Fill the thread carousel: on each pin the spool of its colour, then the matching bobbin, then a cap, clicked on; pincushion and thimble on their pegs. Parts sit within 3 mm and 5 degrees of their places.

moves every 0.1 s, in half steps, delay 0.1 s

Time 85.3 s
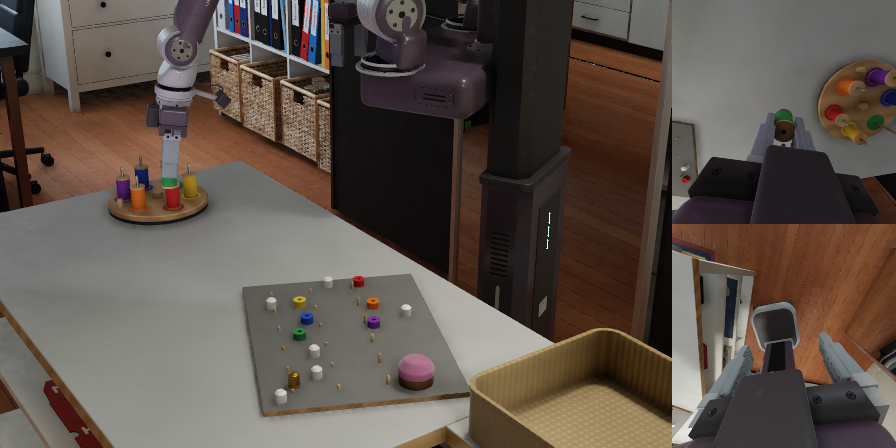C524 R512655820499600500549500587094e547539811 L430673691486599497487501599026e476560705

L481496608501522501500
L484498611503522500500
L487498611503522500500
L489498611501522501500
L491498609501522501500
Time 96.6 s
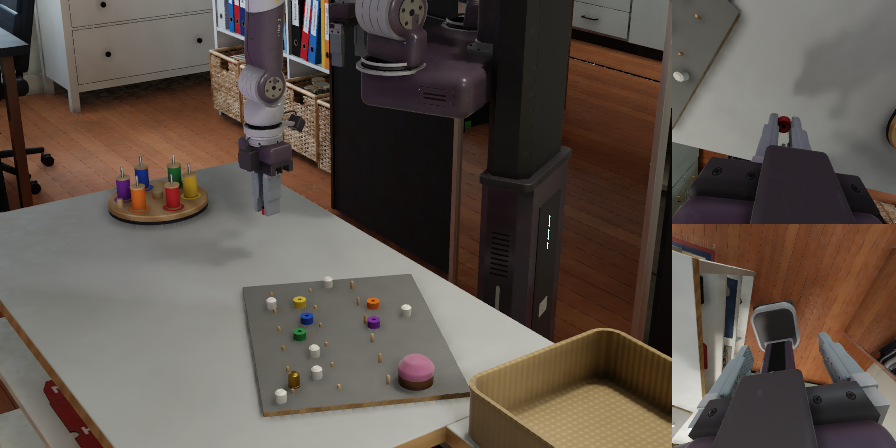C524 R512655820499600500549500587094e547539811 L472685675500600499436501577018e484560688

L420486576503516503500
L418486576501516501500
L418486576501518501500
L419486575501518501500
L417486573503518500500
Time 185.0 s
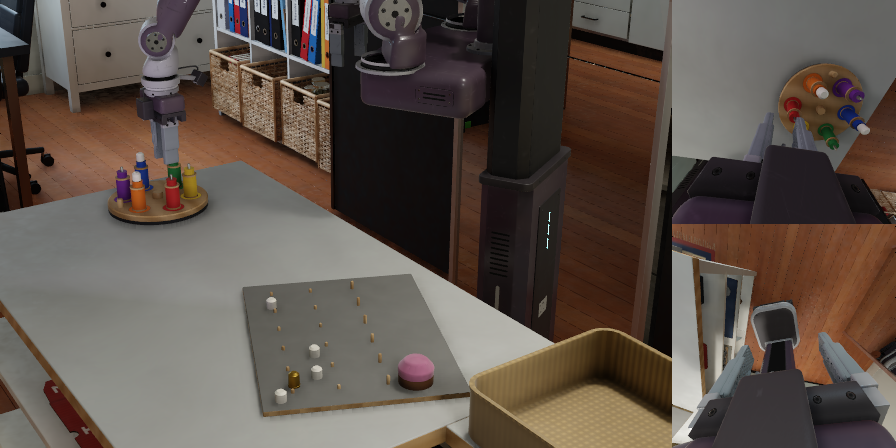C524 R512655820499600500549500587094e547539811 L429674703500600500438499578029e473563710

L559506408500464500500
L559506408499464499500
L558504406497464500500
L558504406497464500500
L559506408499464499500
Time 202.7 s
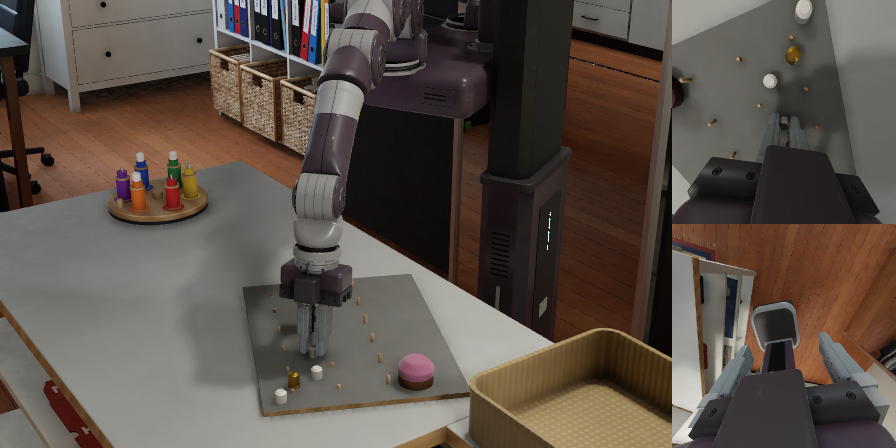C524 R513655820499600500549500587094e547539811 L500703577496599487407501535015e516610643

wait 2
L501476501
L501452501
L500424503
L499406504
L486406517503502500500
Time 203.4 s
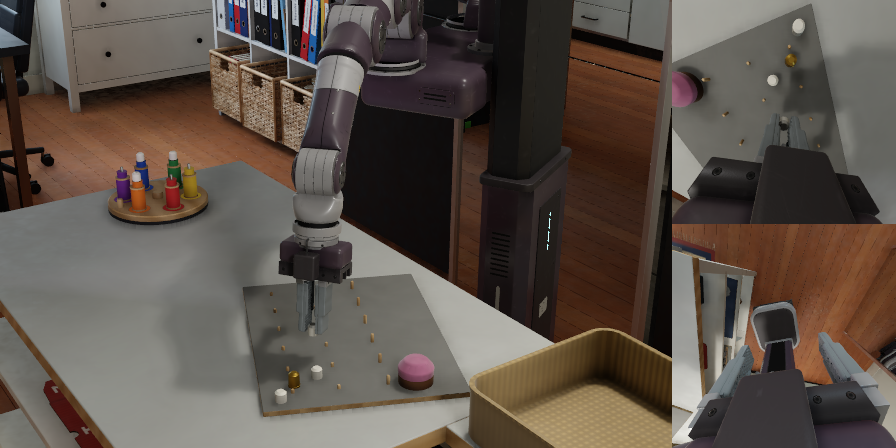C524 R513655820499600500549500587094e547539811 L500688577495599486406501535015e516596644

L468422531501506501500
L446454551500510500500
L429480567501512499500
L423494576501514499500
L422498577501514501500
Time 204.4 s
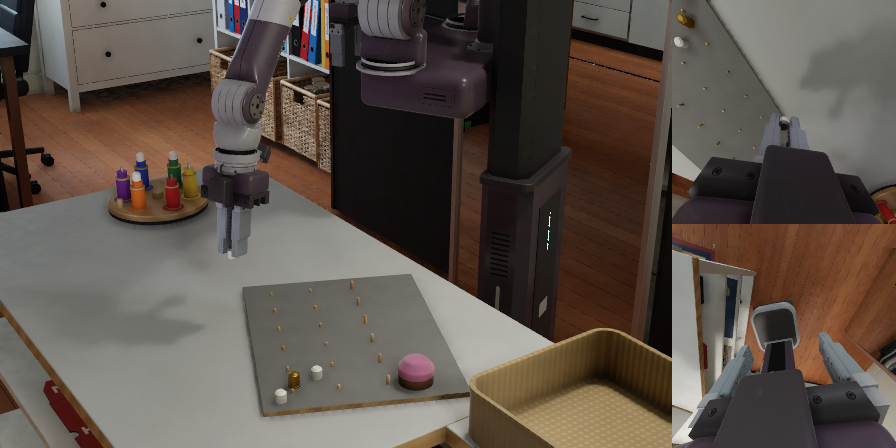C524 R513655820499600500549500587094e547539811 L464677613492599488418501557015e496573663

L432498584501518501500
L435498584501518501500
L436498585501518501500
L436500588501518501500
L436498588500520500500
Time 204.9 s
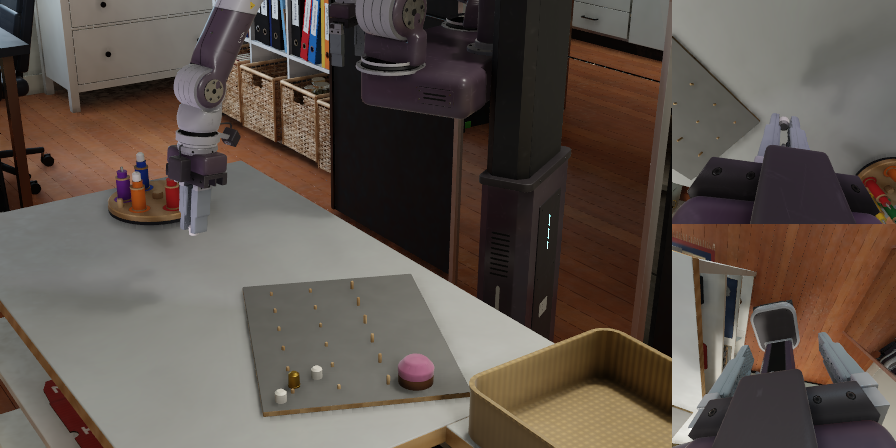C524 R512655820499600500549500587094e547539811 L446677636490599489428500570015e486569675

L441498590500520500500
L442498591501520501500
L445498591501520501500
L446498592501518501500
L448498594501518501500
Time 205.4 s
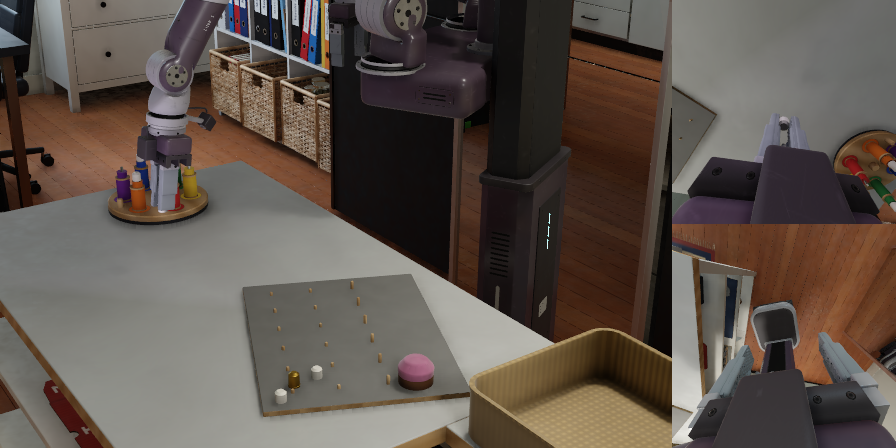C524 R512655820499600500549500587094e547539811 L430677661489599491442501582015e477568688

L449498595501520501500
L451498596501520501500
L451498596501520501500
L454498596501520501500
L456498596503518500500
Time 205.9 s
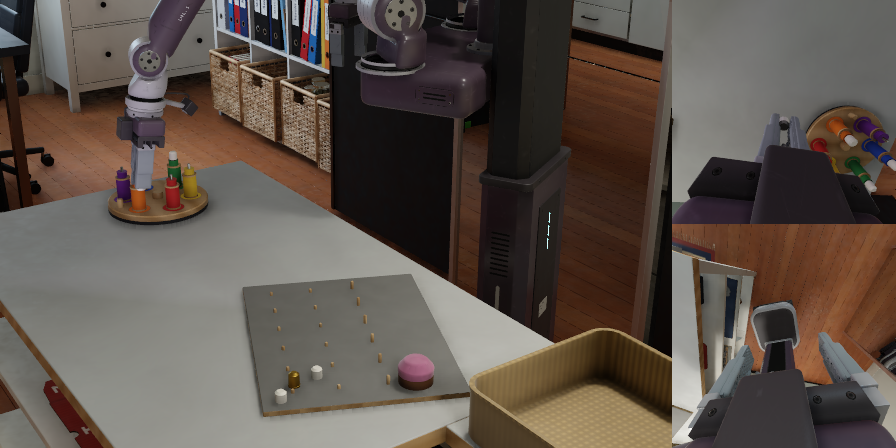C524 R512655820499600500549500587094e547539811 L416677687487599493459501591015e469570703

L456498599501518501500
L459498599501518501500
L461498600501518501500
L462498602500516500500
L465502596500514500500
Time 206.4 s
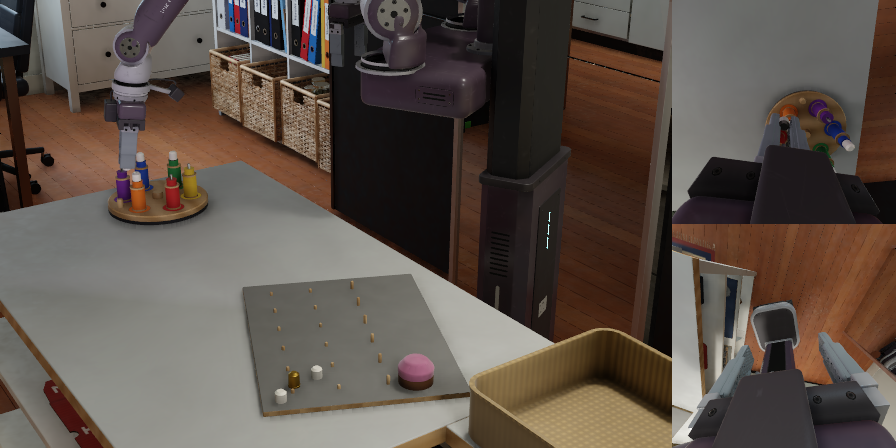C524 R512655820499600500549500587094e547539811 L405677714487599496474501597015e464574718

L469506583501514501500
L481514556501510501500
L491520527501506501500
L499512510
L501502501
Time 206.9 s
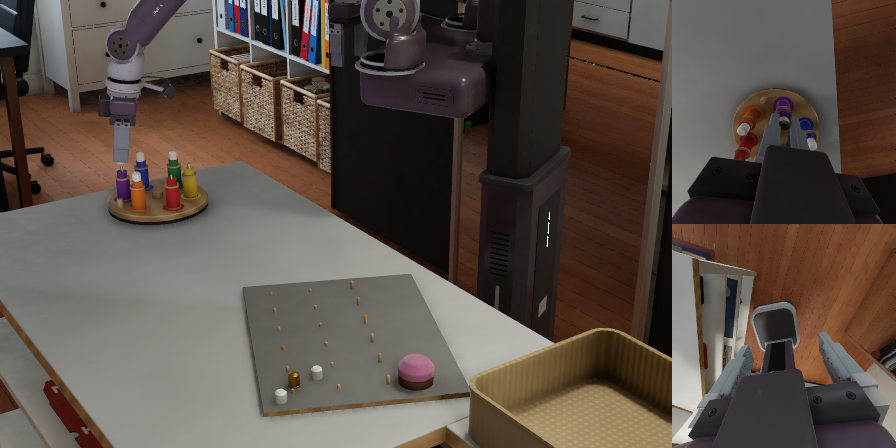C524 R512655820499600500549500587094e547539811 L400681727486599497482500598015e461580725

hold
hold
hold
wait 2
L504496498
hold
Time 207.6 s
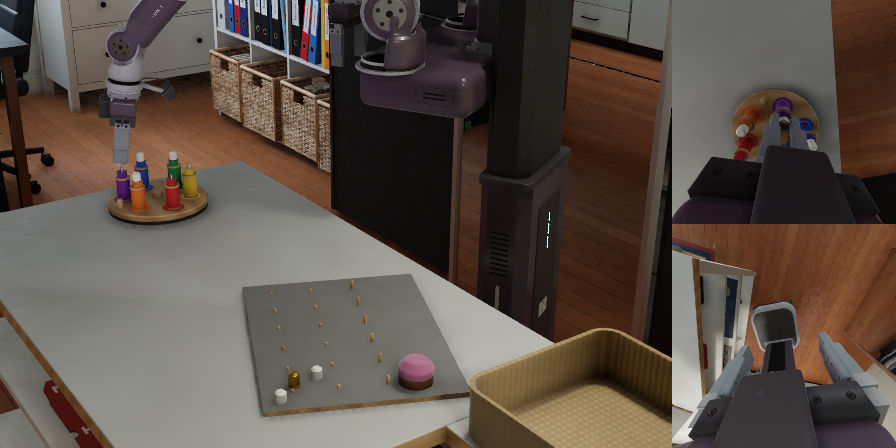C524 R512655820499600500549500587094e547539811 L400681727486599497482500598015e461580725

hold
hold
L503502500
L503504500
L503506500
L504506501
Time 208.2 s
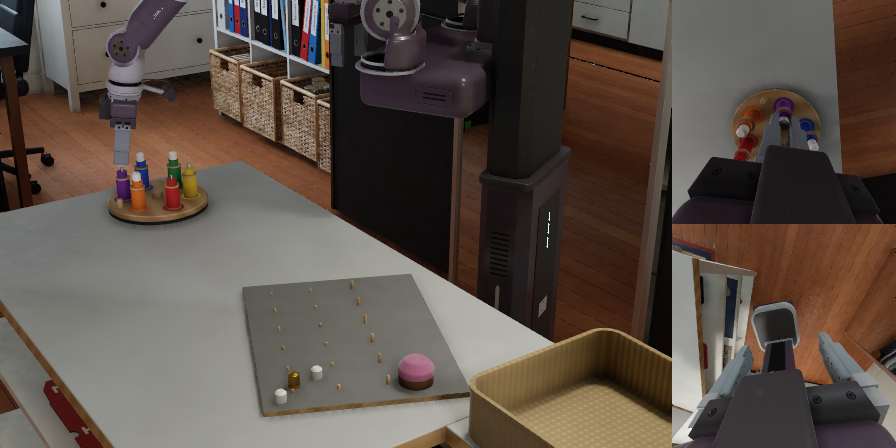C524 R512655820499600500549500587094e547539811 L400682727486599497482500598015e461581725

L504506501
L503506500
hold
hold
hold
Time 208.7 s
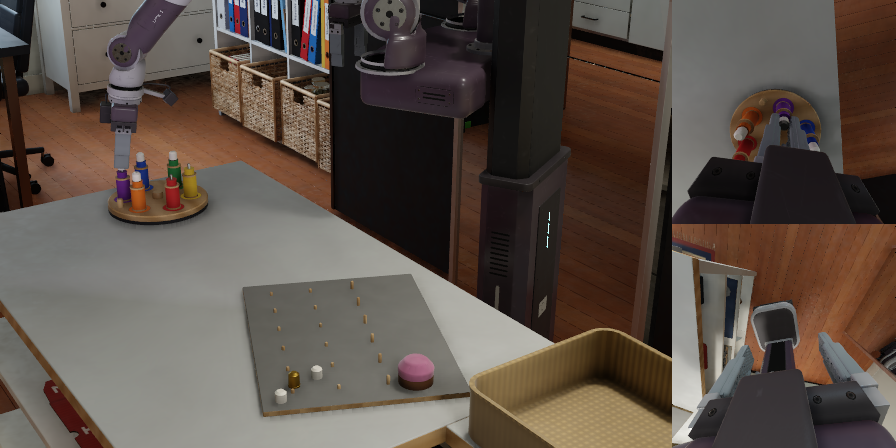C524 R512655820499600500549500587094e547539811 L400684727486599497482500598015e461582725

hold
L503508500
L503516500
L504516498
L504520498
L504522498
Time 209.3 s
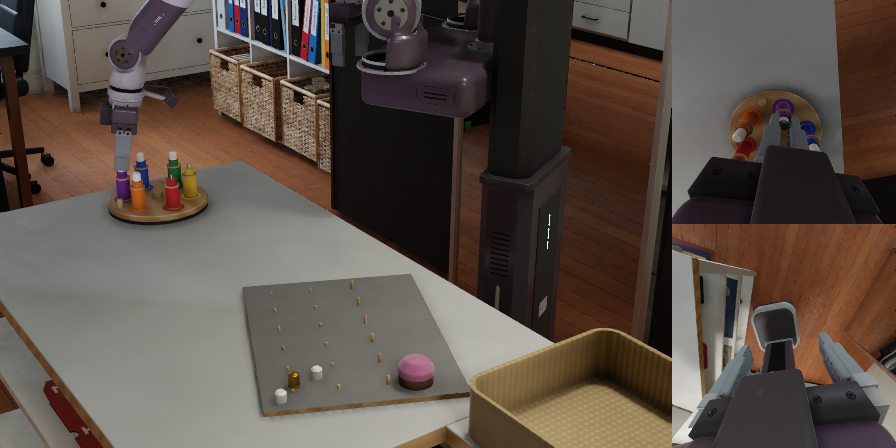C524 R513655820499600500549501587094e547539811 L400685727485599497482500598015e460583725

L504520498
L504514498
L504506498
hold
L504504498
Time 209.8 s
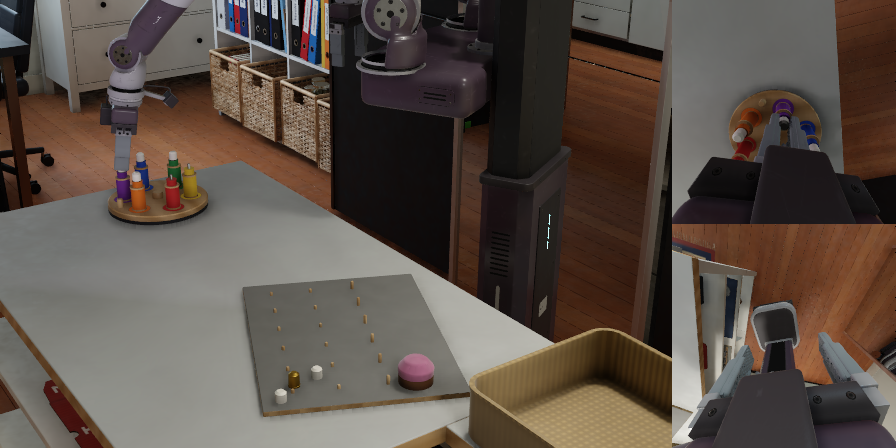C524 R512655820499600500549500587094e547539811 L400685727486599497482500598015e460583725

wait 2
L504504498500500500509
hold
L504500498
L504494498500498497509
L504490498
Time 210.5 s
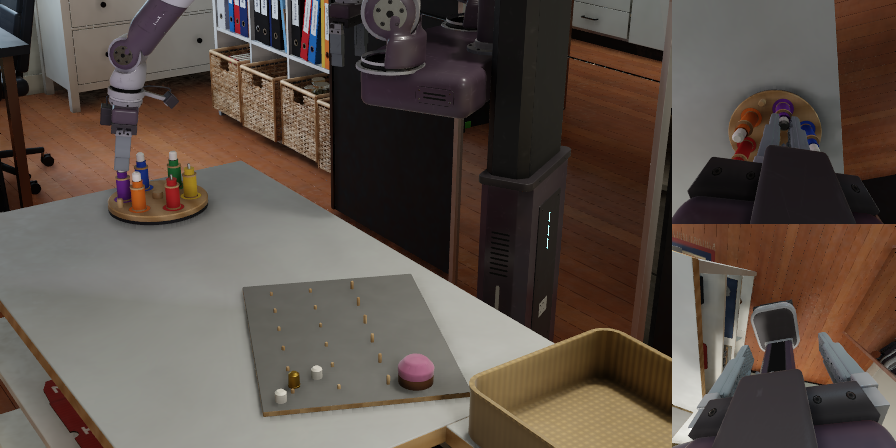C524 R512655820499600500549500587094e547539811 L400685727486599497482500598015e460583725

L504486498500500500509
L504484498
L503486500499500501509
hold
hold
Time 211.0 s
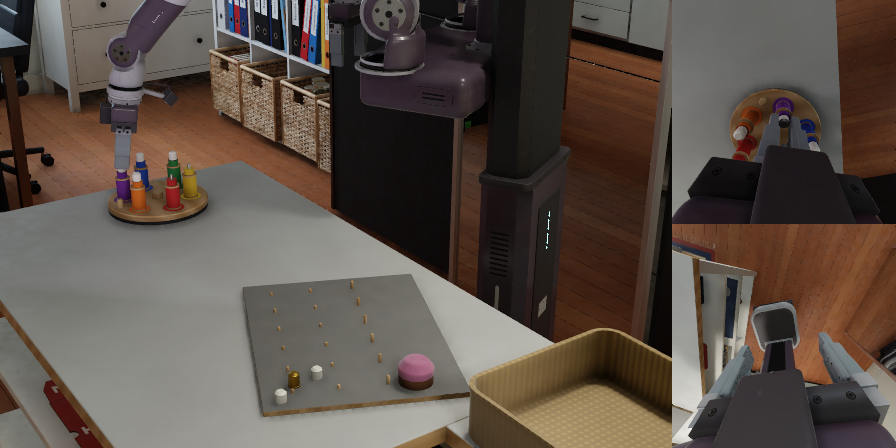C524 R512655820499600500549500587094e547539811 L400684727487599497481500598016e461582725

L501494501500500500510
L503496500500500500509
L503498500
L503490500
L503480500
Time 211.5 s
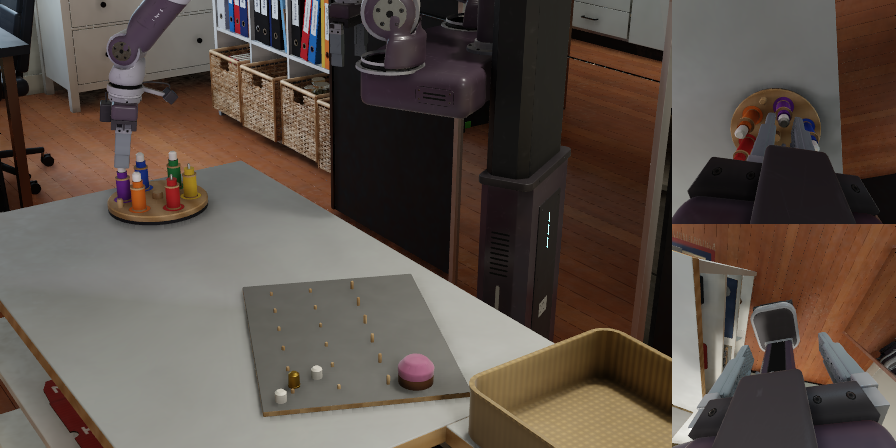C524 R512655820499600500549500587094e547539811 L400683727487599497481500598025e461581725

L503476500
L501476501
hold
hold
hold
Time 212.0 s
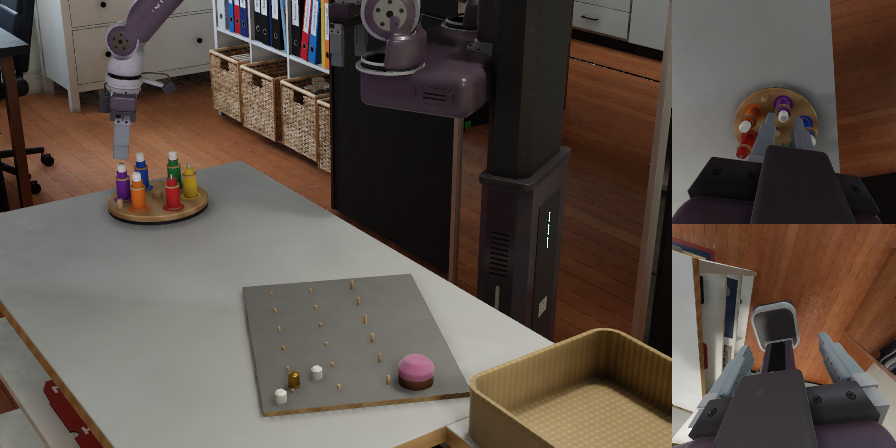C524 R512655820499600500549500587094e547539811 L400679727487599497481500598025e462579725

L503496500
L503496500 B499500500
B493503497
B482509491
B469515486
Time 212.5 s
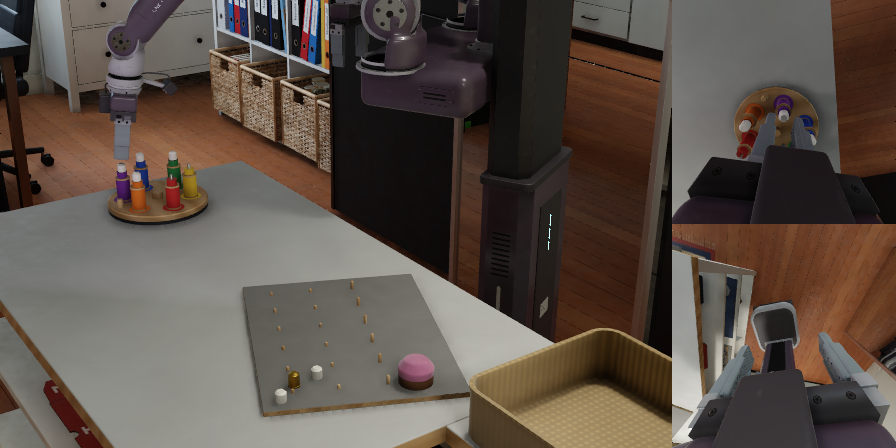C524 R515656819500600499550501586094e550539808 L401679727487599497482501598025e464578723

B459520481
L507496493501500501500 B451524478
B447526476
B448526476
B452524477
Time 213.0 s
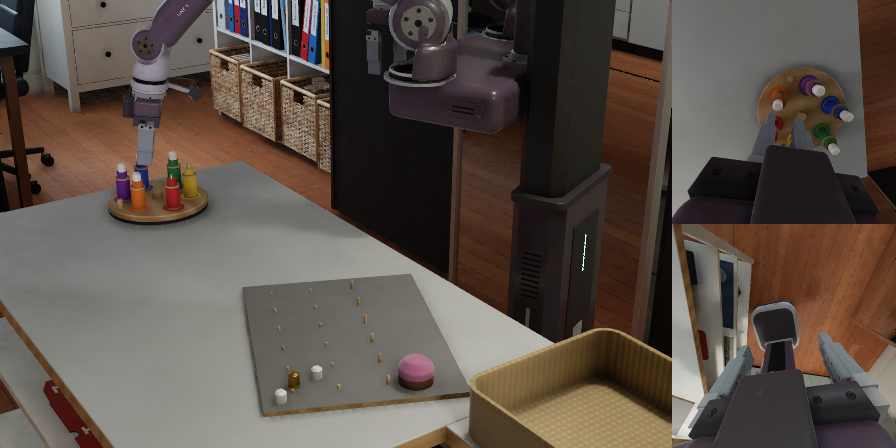C524 R538655797499600500557500582094e571539785 L417678715486599499491500600025e478578707

B457521480
B466516484
B478511490
B490505496
hold
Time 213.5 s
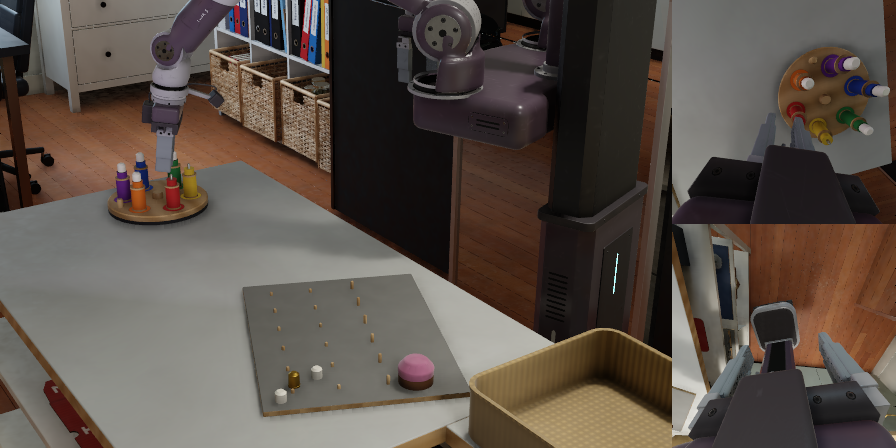C524 R550655783499600501561500579094e582539770 L425678708486599500496500600025e485578697

hold
hold
hold
hold
hold
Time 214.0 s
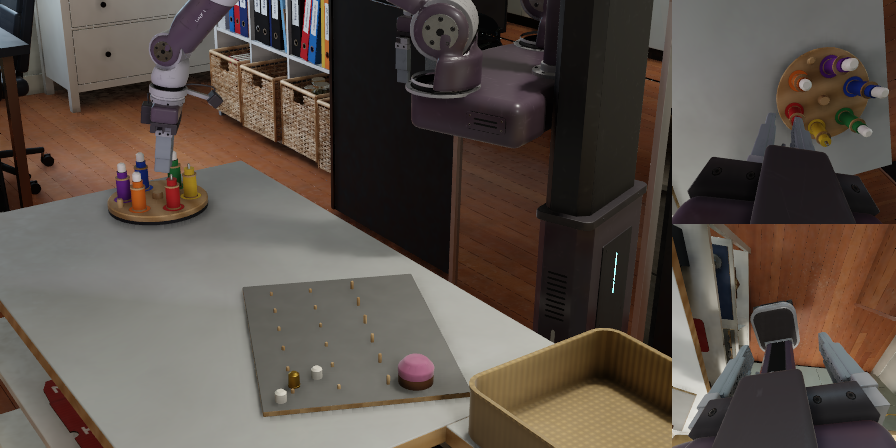C524 R549655784499600500561500579094e582539770 L424678708486599499496500600025e485578697

hold
hold
hold
L505488483500498500500
L510480460501496499505
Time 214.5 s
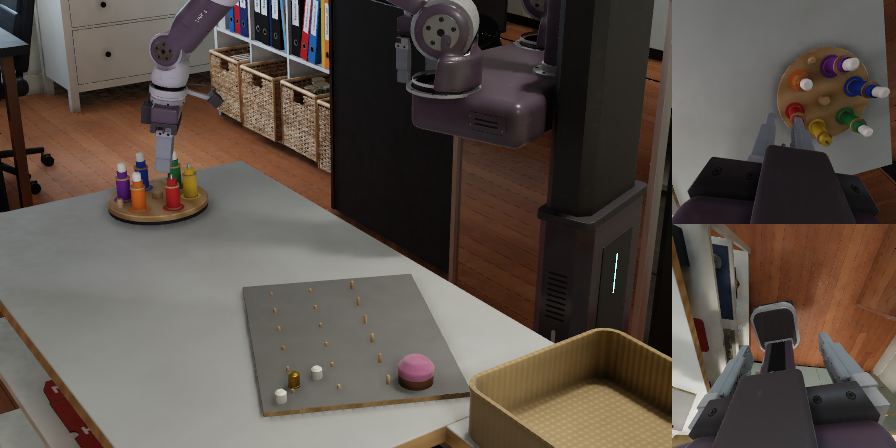C524 R549655784499600500561500579094e582539770 L424678707486599499495500600025e485577696

L516484433500492497500
L520490409498490496500
L522496397500488494500
L524498396500488494500
L527498399500486494500
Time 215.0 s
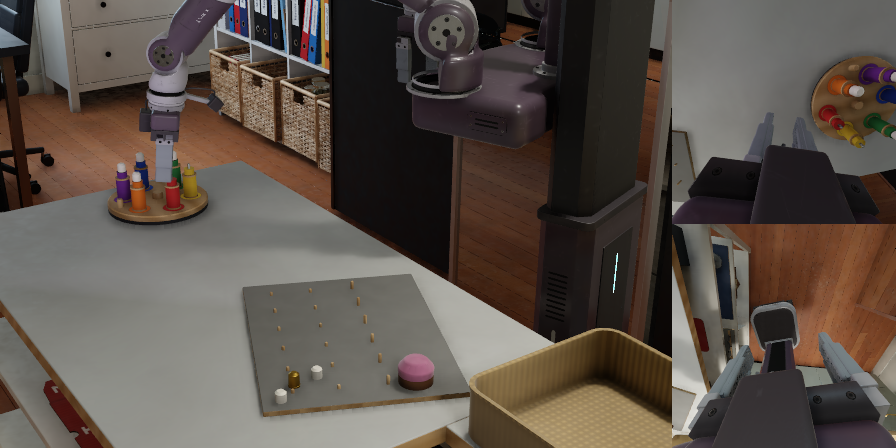C524 R549655784499600500561500579094e582539770 L429676683490600499486500599030e487573683

L529498399501486496500
L532498399501486496500
L535496398500486494500
L536498400500486494500
L539498403500486494500
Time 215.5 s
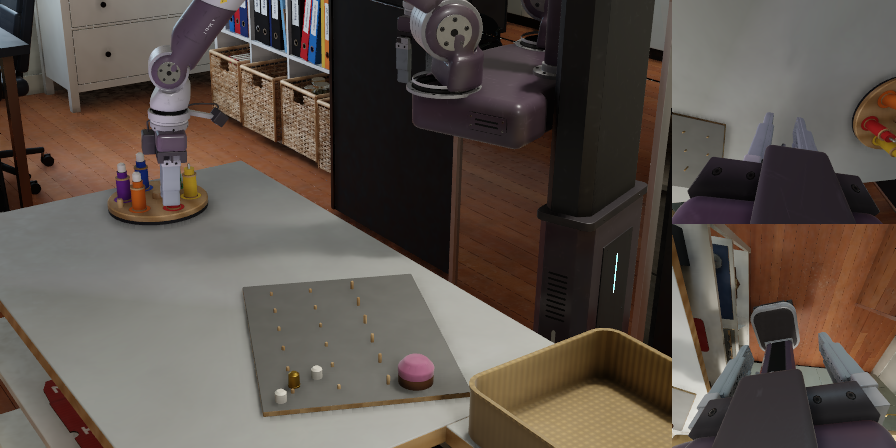C524 R549655784499600500561500579094e582539770 L437676655495600500473499596030e489571667

L544498401500486494500
L545498402498486496500
L547498407498486496500
L549498406500486497500
L552498406500486497500
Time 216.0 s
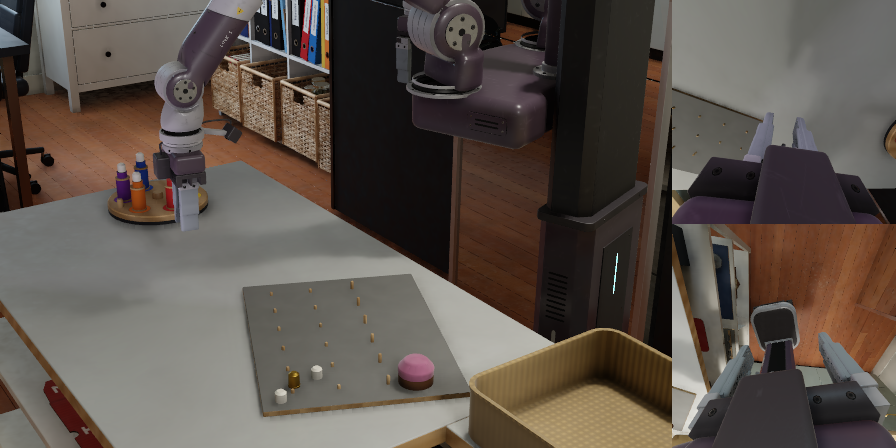C524 R549655784499600500561500579094e582539770 L450676628499600500460499592030e495571651

L555498409500486497500
L557498410499486499500
L558498412499484499500
L561496412499486499500
L562498413497486500500
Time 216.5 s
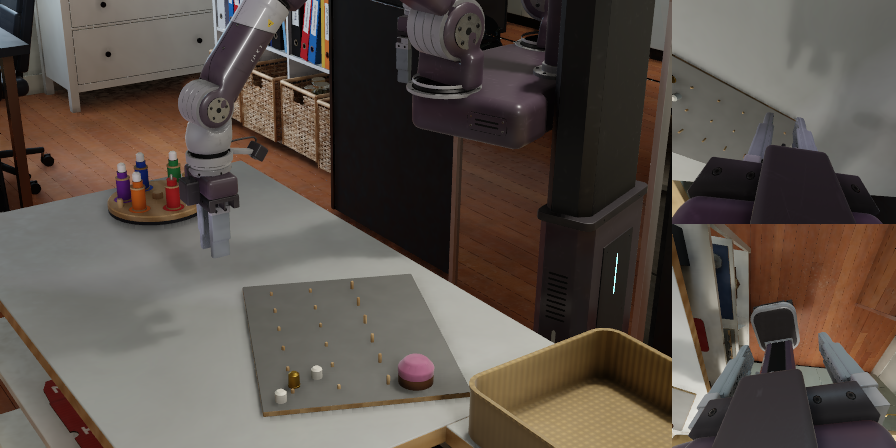C524 R549655784499600500561500579094e582539770 L465676604500600501448500585030e504572637

L565498416500486500500
L568498419500486500500
L570498420497486500500
L571498421499486499500
L573498423499486499500
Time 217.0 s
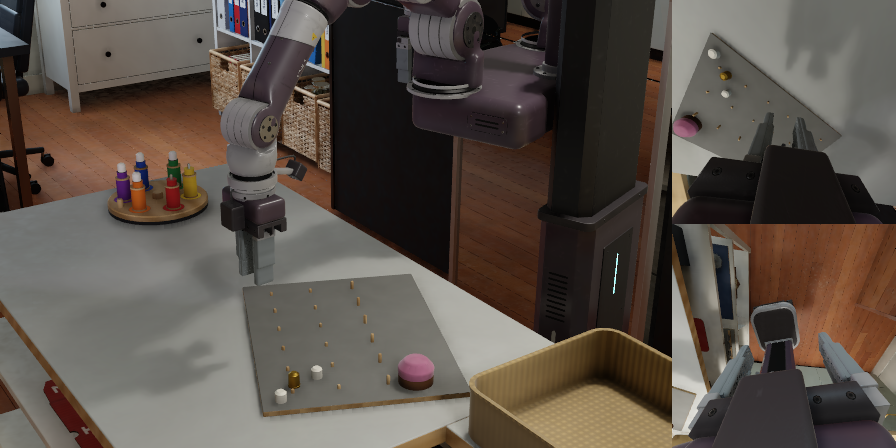C524 R549655784499600500561500579094e582539770 L483676581500600501437499577030e514575625

L575500425499488499500
L573502431499488499500
L565510437499488499500
L544534459
L522556479
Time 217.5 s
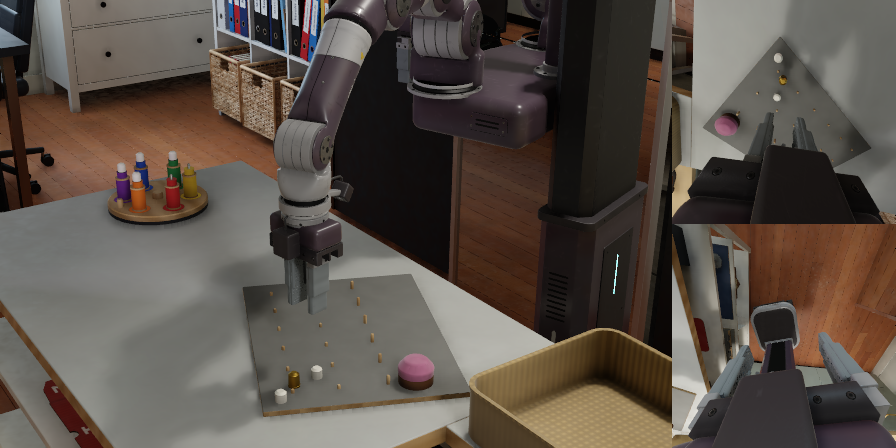C524 R549655784499600500561500579094e582539770 L501680563500600501429499571030e524583615

L507570493497498500500
L501570501
L500556503
L500536503
L500516503
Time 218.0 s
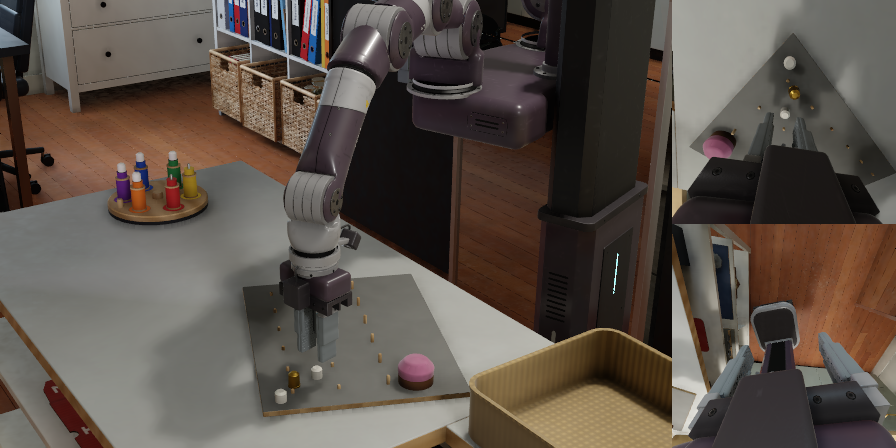C524 R549655784499600500561500579094e582539770 L502696562500600500429500570030e524596612

L500504503
hold
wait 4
L500496503
hold
L499498501
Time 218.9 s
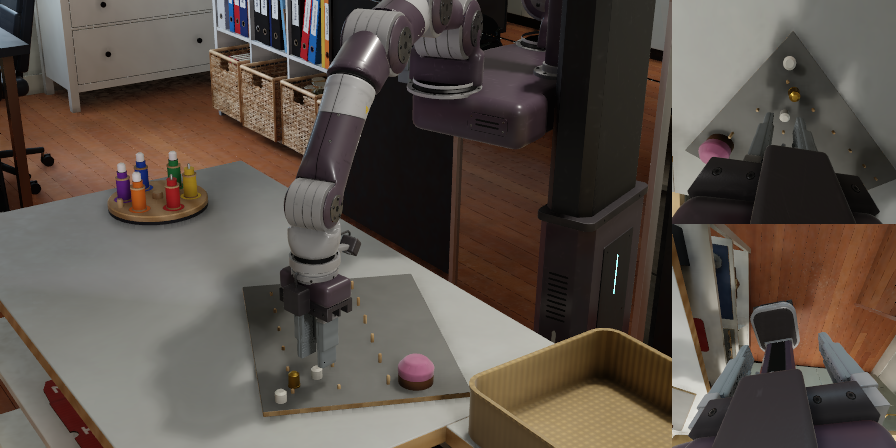C524 R549655784499600500561500579094e582539770 L502696562500600500429500570030e524596612

hold
hold
L500514503
L500528503
L500530503
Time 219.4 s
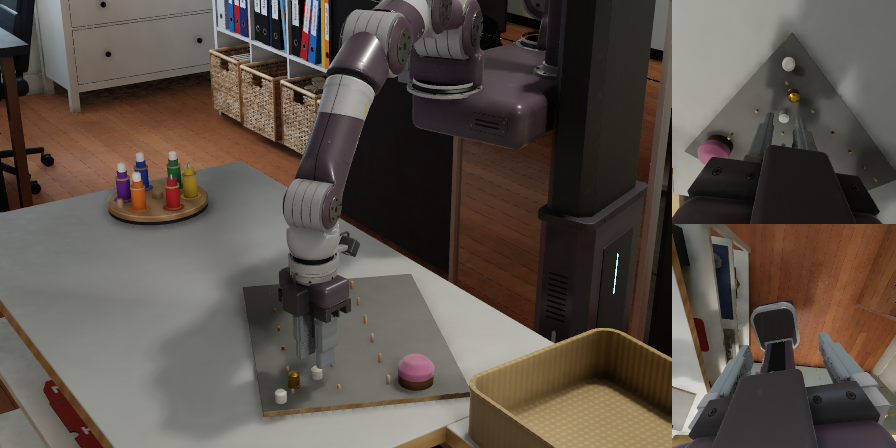C524 R549655784499600500561500579094e582539770 L501699562500600500429500570030e523599612

L501520501499500501500
L503510503
hold
hold
L500498503500500500470
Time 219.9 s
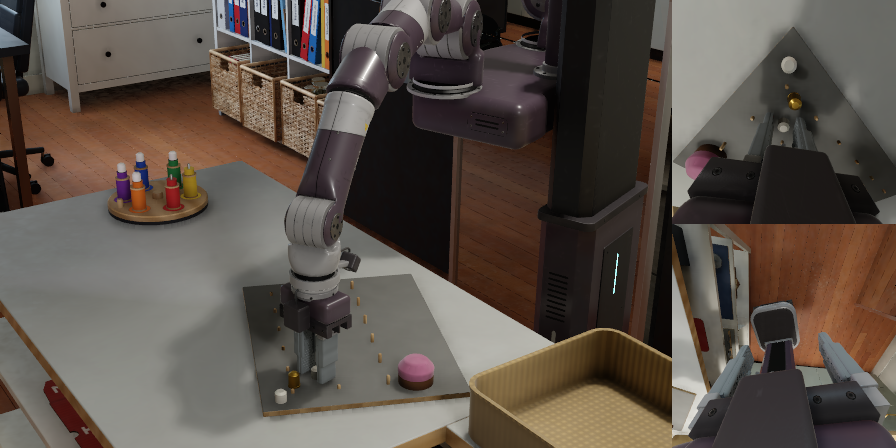C524 R549655784499600500561500579094e582539770 L502703563500600500429500570030e523601611

hold
hold
hold
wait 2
L497480509500502500500
L494462521500504500500
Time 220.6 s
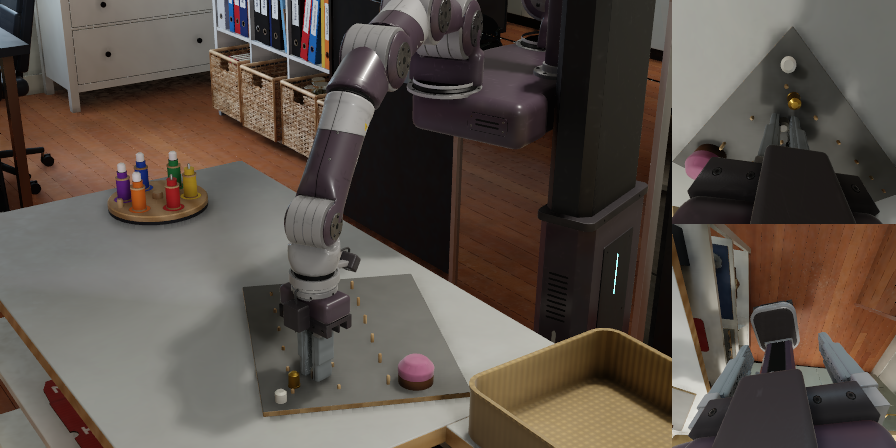C524 R549655784499600500561500579094e582539770 L501703563500600500429500570014e523600612

L480456550500508500500
L469462583500510500500
L462472599501512499500
L459482602503514500500
L459486602503516500500
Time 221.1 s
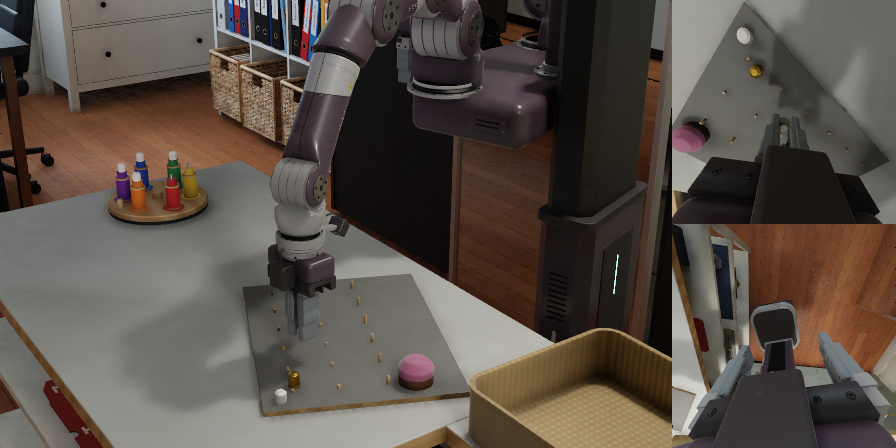C524 R549655784499600500561500579094e582539770 L494694581500600499435501576014e516583622

L459488602501516501500
L461488603501516501500
L461490603503514500500
L459490602503514500500
L459488602501516501500
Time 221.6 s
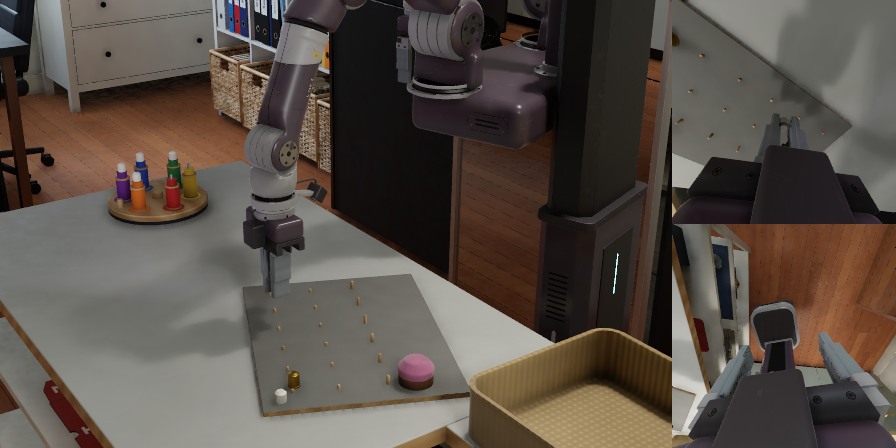C524 R549655784499600500561500579094e582539770 L483691609500600500447500584014e507574637

L459488602501516501500
L459490602501514501500
L461490603500514500500
L459490602500516500500
L458488600501516501500
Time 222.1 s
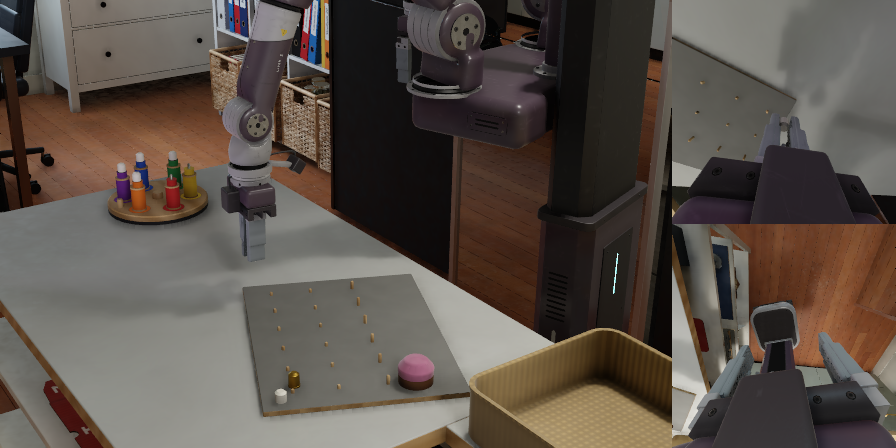C524 R549655784499600500561500579094e582539770 L471689637500600499459501591014e499569654

L461490603503514500500
L461490603503514500500
L459488602501514501500
L459488602501514501500
L459490602503516500500
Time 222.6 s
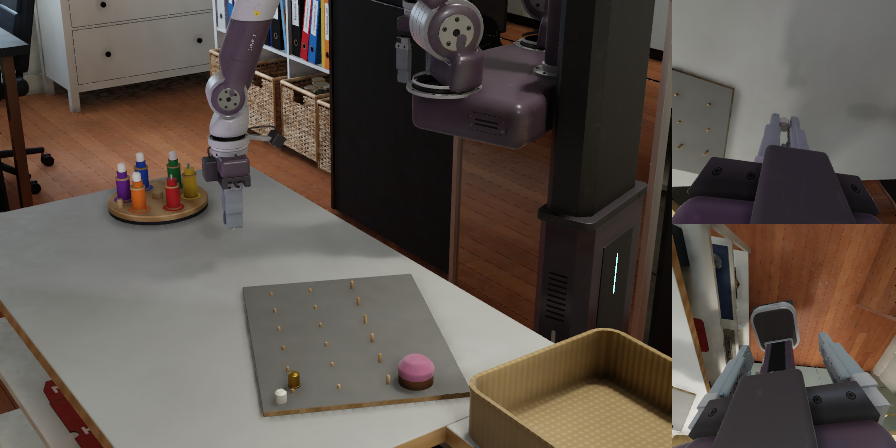C524 R549655784499600500561500579094e582539770 L460686664500600499472501596014e493568673

L461490603503516500500
L461488603501514501500
L459488602501514501500
L458488603501516501500
L459490602501516501500
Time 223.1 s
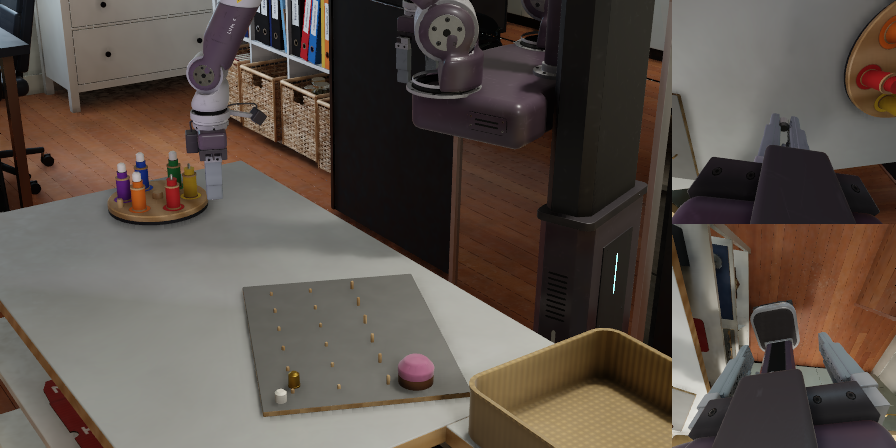C524 R549655784499600500561500579094e582539770 L449684692500600499485501599014e490571690

L459490602501514501500
L459490602503514500500
L459490602503516500500
L461490597501514501500
L467492587501512501500
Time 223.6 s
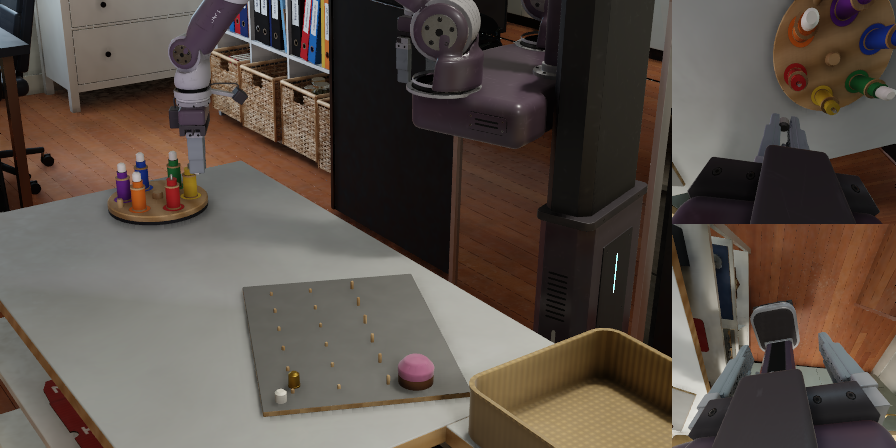C524 R549655784499600500561500579094e582539770 L438681719500600499500501600014e487579705

L477498563501510501500
L487502537501506501500
L495502517
L499498504
hold
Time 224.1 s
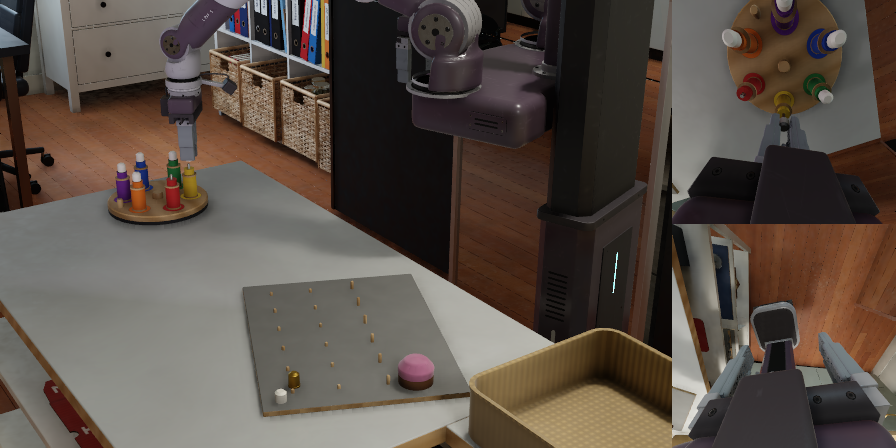C524 R549655784499600500561500579094e582539770 L433681731500600500505500600014e486585710

hold
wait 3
L504498498
hold
hold
hold
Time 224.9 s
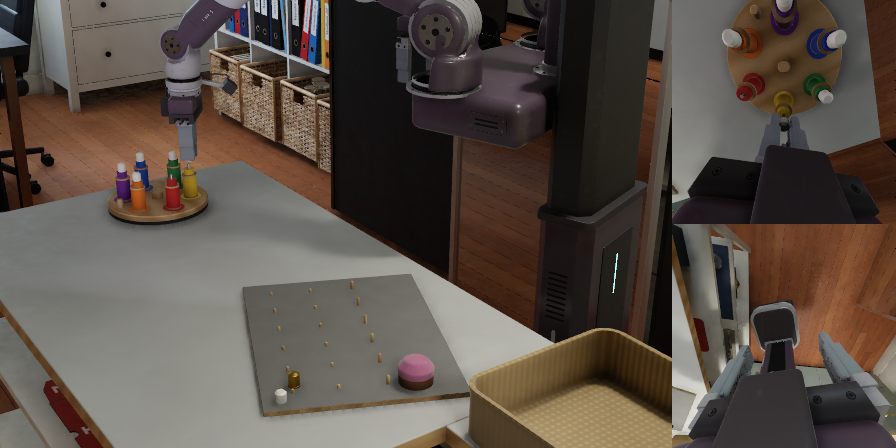C524 R549655784499600500561500579094e582539770 L433681731500600500505500600014e486584710

L501502499
L500506497
L501506499
L503506500
L503506500
L503506500
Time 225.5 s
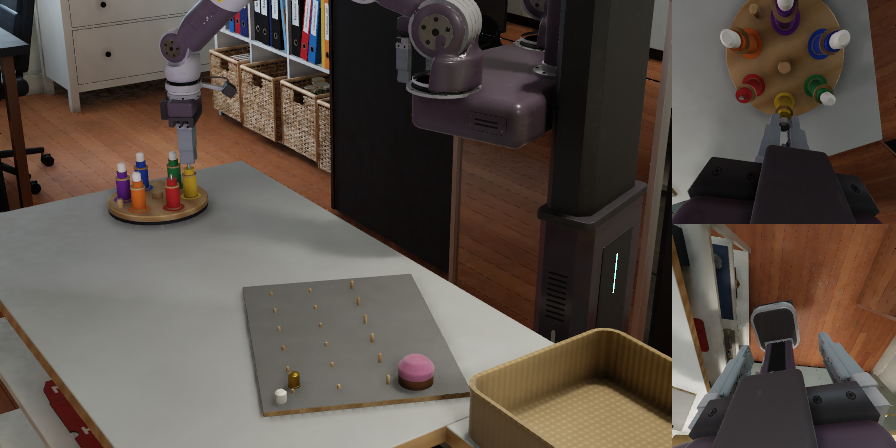C524 R549655784499600500561500579094e582539770 L433683731499600500505500600014e485586710

hold
hold
L504498498
hold
L504500498
L504508498
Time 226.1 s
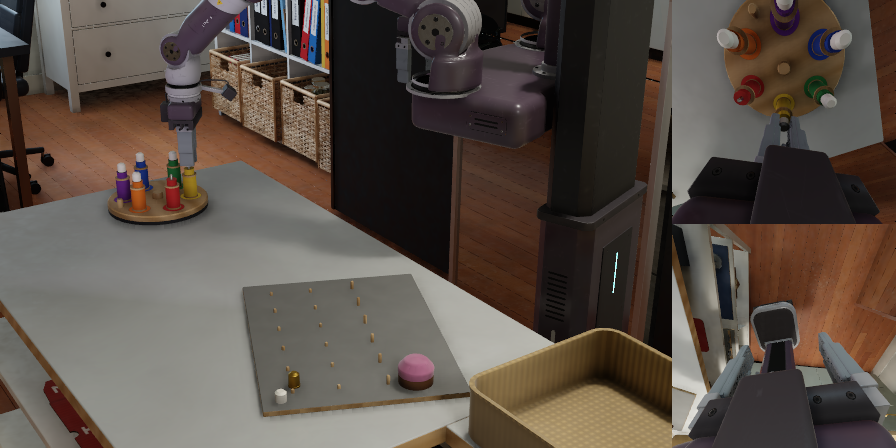C524 R549655784499600500561500579094e582539770 L432684731499600500505500600014e485587710

L503516500
L503516500
L504522498
hold
L504522498499500499500
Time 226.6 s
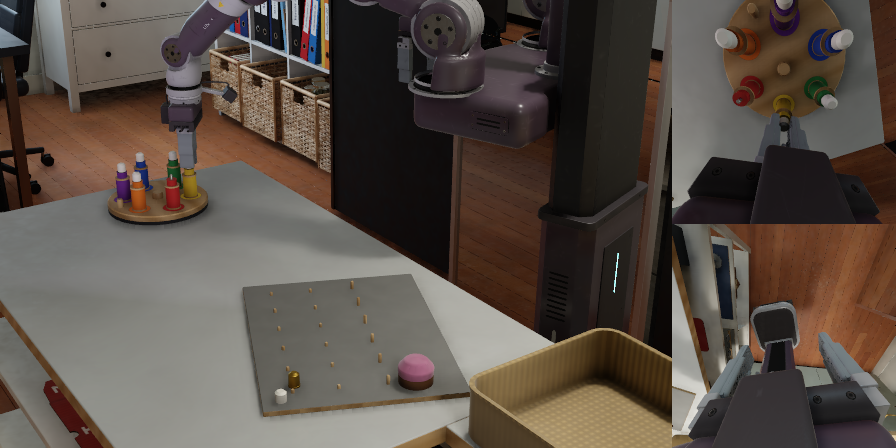C524 R550655784499600500561500579094e582539770 L432685731498600500505500600014e485588710

L504514498
L504508498
L504506498
hold
hold
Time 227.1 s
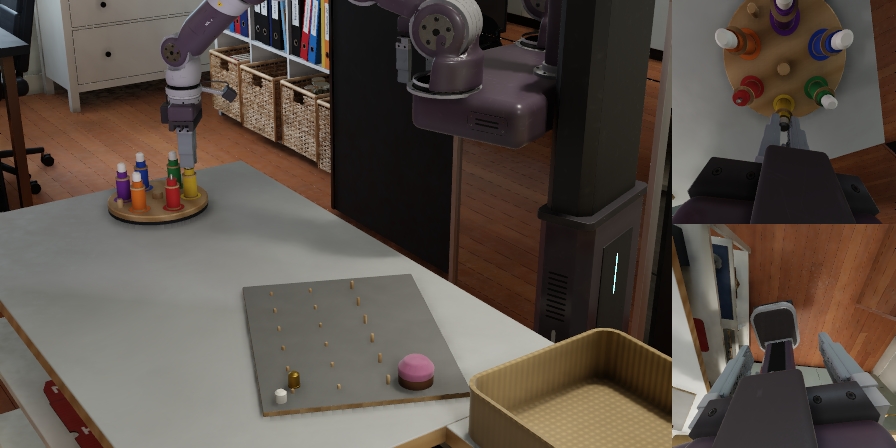C524 R549655784499600500561500579094e582539770 L432685731499600500505500600014e485588710

L504506498500500500509
hold
L504502498500500500509
L504496498500500500509
L504492498
L503488500500500500509
